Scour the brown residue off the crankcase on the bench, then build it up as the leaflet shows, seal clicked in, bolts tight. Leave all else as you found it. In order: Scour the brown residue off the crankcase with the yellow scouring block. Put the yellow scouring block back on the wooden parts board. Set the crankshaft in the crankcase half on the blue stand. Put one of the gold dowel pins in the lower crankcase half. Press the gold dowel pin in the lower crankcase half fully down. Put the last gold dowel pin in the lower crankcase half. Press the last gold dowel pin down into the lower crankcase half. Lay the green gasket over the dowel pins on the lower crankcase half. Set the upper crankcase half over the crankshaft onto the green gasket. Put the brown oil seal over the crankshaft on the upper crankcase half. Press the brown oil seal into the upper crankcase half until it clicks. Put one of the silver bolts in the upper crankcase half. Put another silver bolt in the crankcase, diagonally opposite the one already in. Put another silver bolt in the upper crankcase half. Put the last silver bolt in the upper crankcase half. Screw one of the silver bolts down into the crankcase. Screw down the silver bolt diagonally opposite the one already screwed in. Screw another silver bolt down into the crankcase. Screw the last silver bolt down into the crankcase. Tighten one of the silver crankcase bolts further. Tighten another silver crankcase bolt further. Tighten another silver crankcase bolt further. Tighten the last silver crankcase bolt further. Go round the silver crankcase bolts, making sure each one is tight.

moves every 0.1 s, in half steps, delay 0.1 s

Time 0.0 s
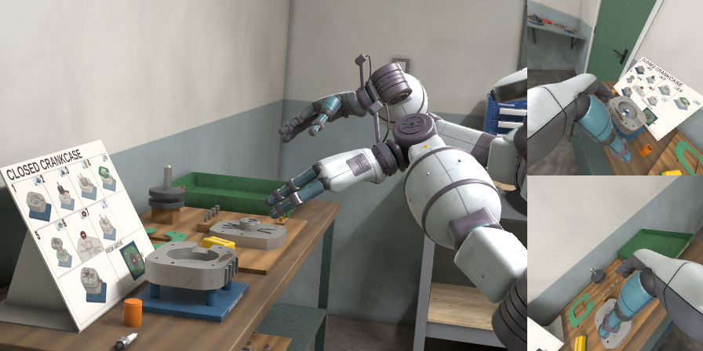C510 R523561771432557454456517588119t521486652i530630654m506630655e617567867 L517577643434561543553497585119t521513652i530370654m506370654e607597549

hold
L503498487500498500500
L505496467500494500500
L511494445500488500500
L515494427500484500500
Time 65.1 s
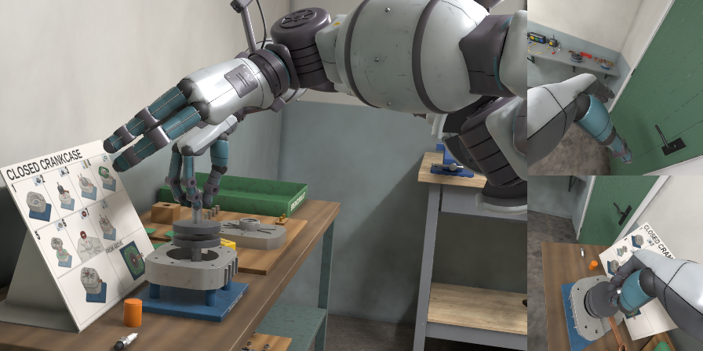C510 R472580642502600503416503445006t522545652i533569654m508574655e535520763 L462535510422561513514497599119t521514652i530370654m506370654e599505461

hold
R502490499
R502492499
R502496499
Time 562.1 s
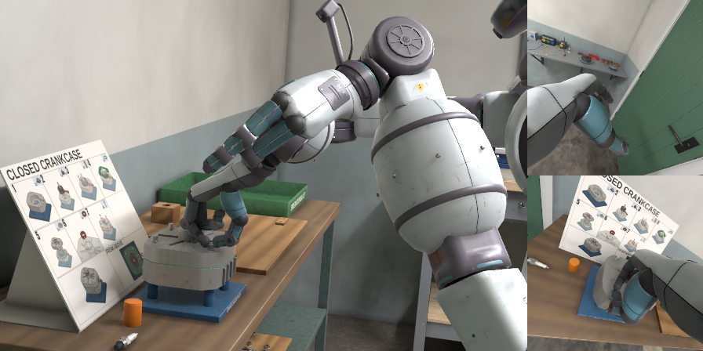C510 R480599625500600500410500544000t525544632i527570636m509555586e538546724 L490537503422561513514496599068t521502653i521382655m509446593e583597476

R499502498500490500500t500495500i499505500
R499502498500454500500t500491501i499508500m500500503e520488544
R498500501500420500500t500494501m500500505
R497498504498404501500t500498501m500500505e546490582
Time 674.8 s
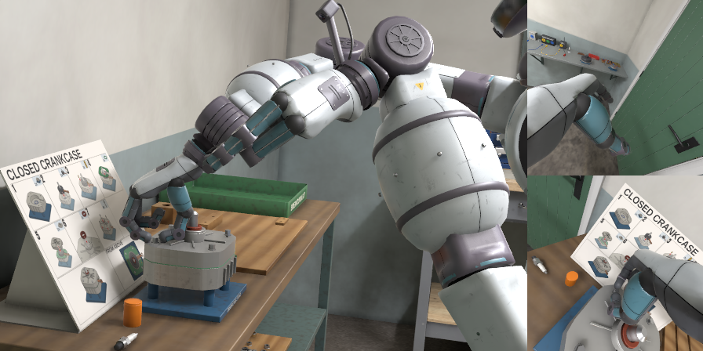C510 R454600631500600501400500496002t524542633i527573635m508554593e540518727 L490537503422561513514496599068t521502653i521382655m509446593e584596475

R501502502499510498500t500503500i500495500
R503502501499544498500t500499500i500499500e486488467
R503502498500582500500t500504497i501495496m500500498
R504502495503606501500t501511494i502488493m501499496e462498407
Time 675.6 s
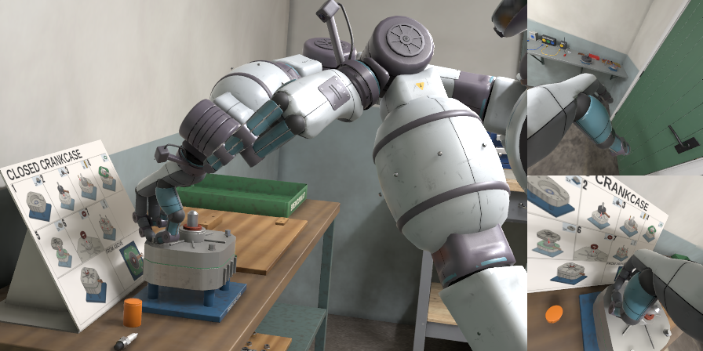C510 R455600631501600498442502581000t524543633i527570635m509554588e532519706 L490537503422561513513496599068t521502653i521382655m509446593e584595475

R501500493504620500500m500500496
R499502494504618500500e483556395
R500502496503616498500m500500496e492514395
R498502497503582498500t503516492i503485491m500500496e498488419
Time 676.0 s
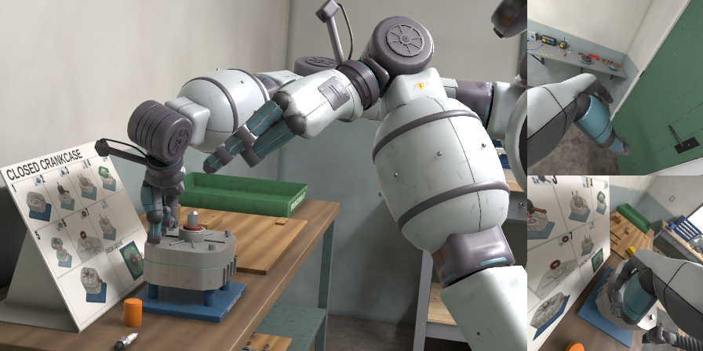C510 R455600630500600499521501598000t523543633i527570636m509554584e527528685 L490537503422561513513496599068t521502653i521382655m509446593e584595475

R496500497502538499500i503485492
Rm500501498
Rm500502498
hold
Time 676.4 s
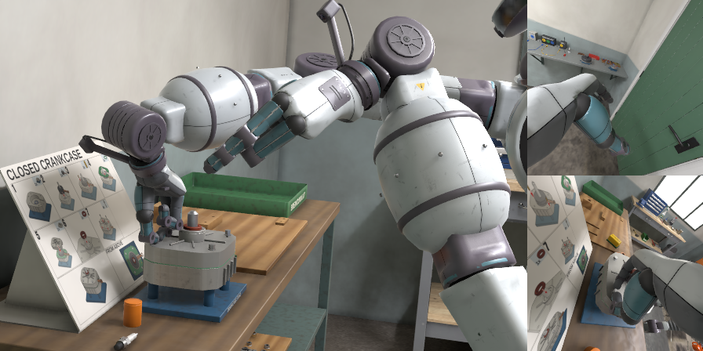C510 R455600629501600500546500589000t523544634i528570636m509554580e527527675 L490537503422561513514496599068t521502653i521382655m509446593e584596475

Rt502510496i501490495
R498502501500502500500t500502499i500498499m500499501
Rt500499500i501500500
R498500501500502500500i500501500
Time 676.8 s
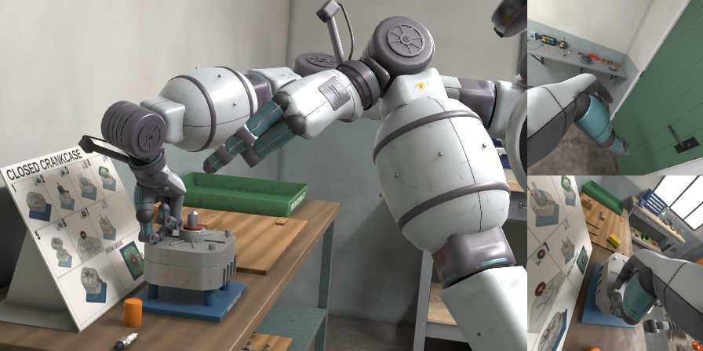C510 R455600629501600500547500589000t522543634i528570636m509555579e527527675 L490537503422561513514496599068t521502653i521382655m509446593e584596475

R498500501500502500500t500498500i500502500m500499501
Rt501498500i499504500m500499504
Rt501495500i499507500m500499506
Rt502495500i499508500m500500508
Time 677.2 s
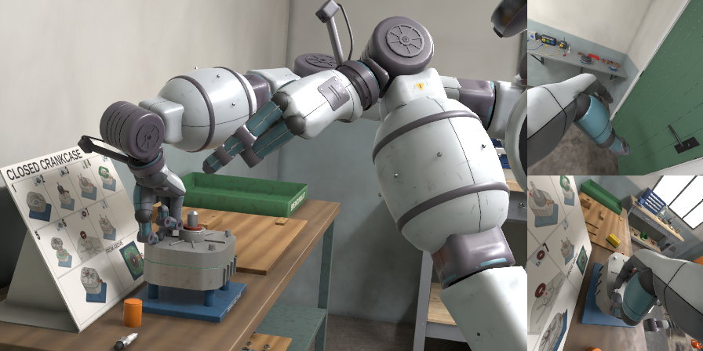C510 R455600630501600500547500588002t522541634i528573636m509554582e527527674 L490537503422561513514496599068t521502653i521382655m509446593e584596475

Ri499505500m500501508
Rt501499500m500501506
R500498500m500501504
R500482500e501478497
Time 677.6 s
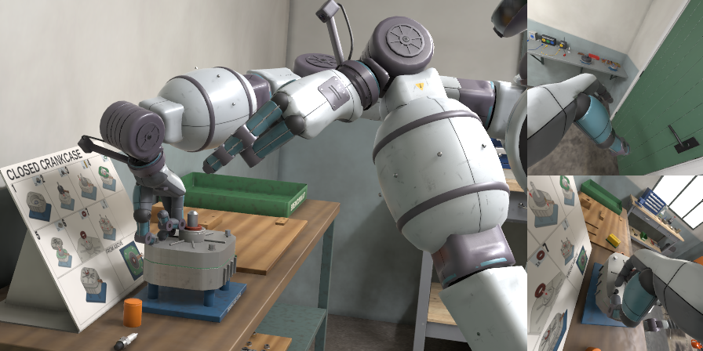C510 R455600630501600500547500588009t524537634i527579636m509554591e527527674 L490537503422561513514496599068t521502653i521382655m509446593e584596475

R500458500e503460496
R506434503m500500501e505438502
R515422506e510426510
R514440508500488500500e510450526
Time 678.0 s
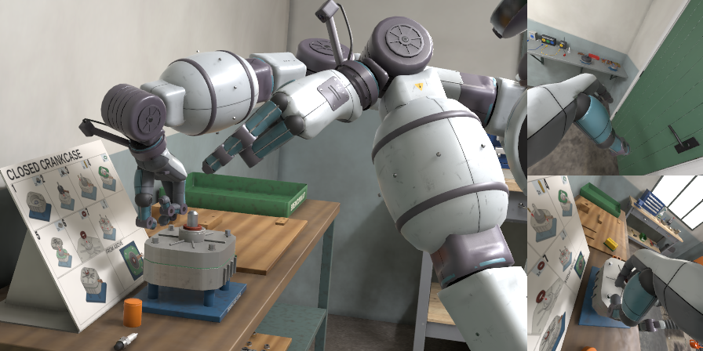C510 R456591630500600500547500588009t524537634i526579636m509555593e528520674 L490537503422561513514496599068t521502653i521382655m509446593e584596475

R510470506500470500500e504484537
R505496504500460500500e502502540
R502500503500460500500e502506540
R504498503500460500500e502508540
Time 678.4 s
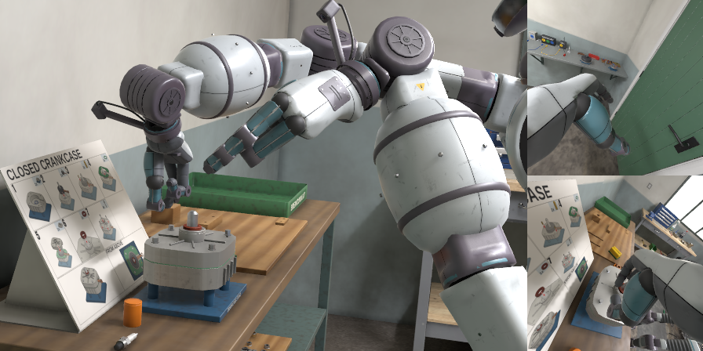C510 R458585631500600500529500596009t524537634i526579636m509555593e529514681 L490537503422561513514496599068t521502653i521382655m509446593e584596475

R506496503500460500500
R508496502500460500500e509458525
R506496503500460500500e514438517
R506496503500460500500
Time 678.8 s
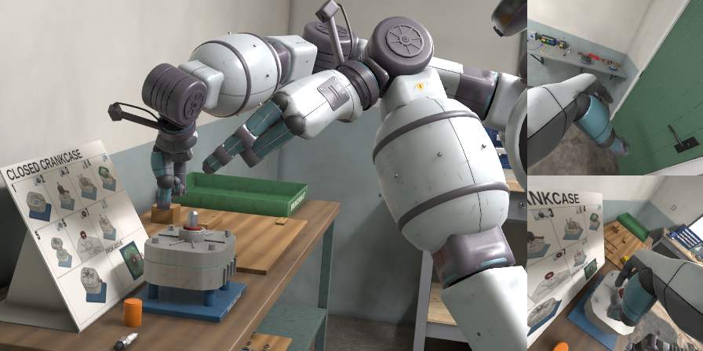C510 R459584632500600500501500600009t524537634i526579636m509555593e530511688 L490537503422561513514496599068t521502653i521382655m509446593e584596475

R506496503500460500500
R506498506500460500500
R506498506500460500500e514476538
R507498505497460499500
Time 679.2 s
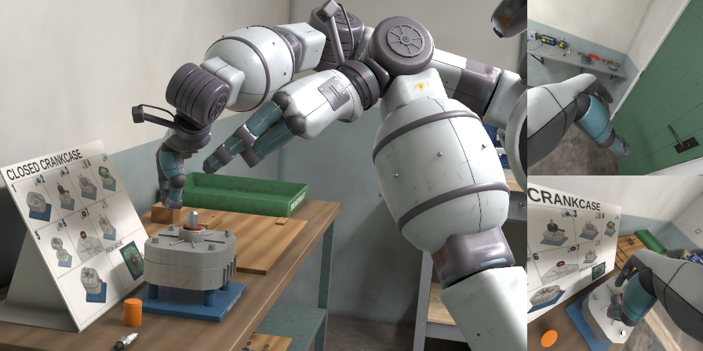C510 R460583633500600501472499596009t524537634i526579636m509555593e533504694 L490537503422561513514496599068t521502653i521382655m509446593e584596475

R508498502497460499500
R507498505498462501500e510502547
R507500505500462500500e511506549
R507502505500460500500e514502550
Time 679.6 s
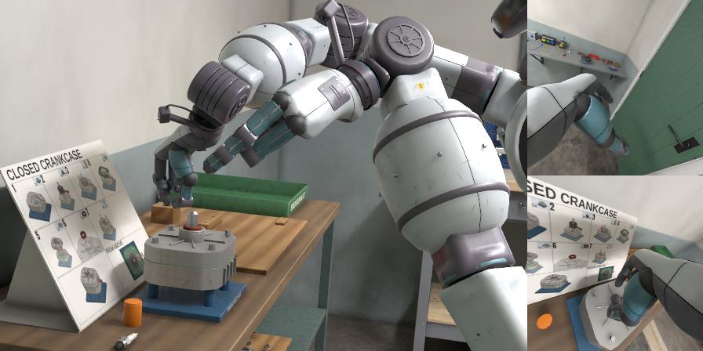C510 R462583633500600501447499585009t524537634i526579636m509555593e535501702 L490537503422561513514496599068t521502653i521382655m509446593e584596475

R507500505500460500500e515494544
R510500506498460501500e518490545
R509498504498460501500
R508500507498460501500
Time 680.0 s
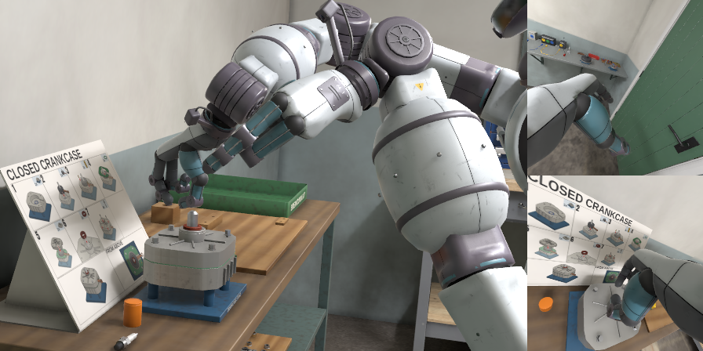C510 R463583634500600501425499566009t524537634i526579636m509555593e538501711 L490537503422561513514496599068t521502653i521382655m509446593e584596475

R508500507499460498500
R508500507499460498500
R507500505498462501500e521500546
R509500504498462501500e522502547
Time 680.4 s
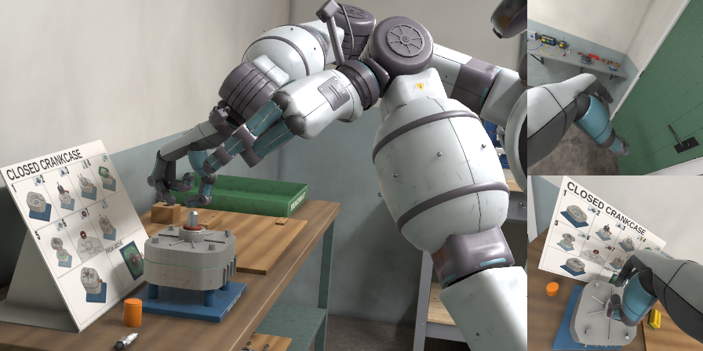C510 R465583635500600501409500542009t524537634i526579636m509555593e542501721 L490537503422561513514496599068t521502653i521382655m509446593e584596475

R509500504498460501500e522502543
R508500507499460498500
R508502507499460498500
R506496506498460501500
